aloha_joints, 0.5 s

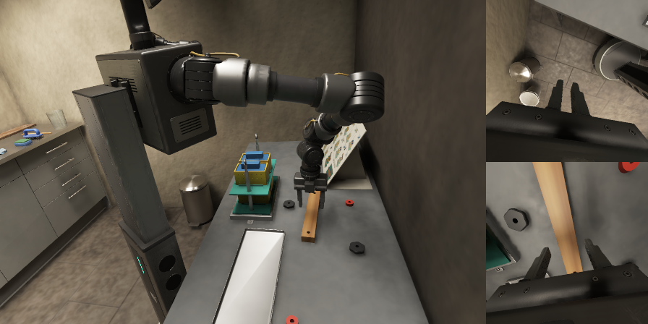R joints 75 51 -121 113 -52 -25 -63, 366 -349 869, 0 0 -100, 49 -87 0, 66. L joints 114 52 -124 100 -73 12 -94, 506 430 1117, 0 0 -100, -76 -65 0, 16. Torso joints 888. Base. Camera -334 -848 1486, 57 69 -44, 73 -68 -13
[1.995, 0.913, -2.167, 1.743, -1.279, 0.209, -1.646, 0.15, 1.309, 0.888, -2.118, 1.976, -0.914, -0.431, -1.095, 0.60, 0.888, 0.000, 0.000, 0.000]

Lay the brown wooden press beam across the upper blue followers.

[1.995, 0.913, -2.168, 1.741, -1.279, 0.210, -1.647, 0.15, 1.210, 0.795, -2.111, 1.791, -0.821, -0.407, -1.174, 0.59, 0.887, 0.000, 0.000, 0.000]
